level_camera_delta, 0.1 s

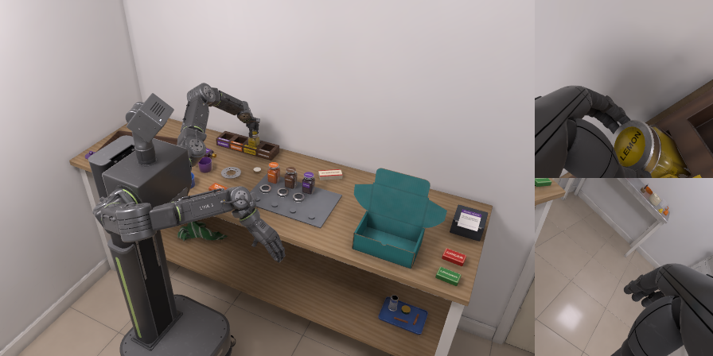R -19 1036 1046, 0 100 0, 87 0 -50, 81, tips 13 -10 103, 18 89 104, 3 90 105, -11 90 102, -24 88 86. L -98 1239 2096, -1 100 -1, -34 -2 -94, 47, tips 13 -10 105, 20 -70 105, 5 -68 105, -8 -34 52, -18 -33 47. Base. Camera 1348, -1 59 81, 100 2 0

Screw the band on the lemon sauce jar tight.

R500500500 L500501501501559499485t499490499i500504500m500506499r500500499l500500498 B500500500
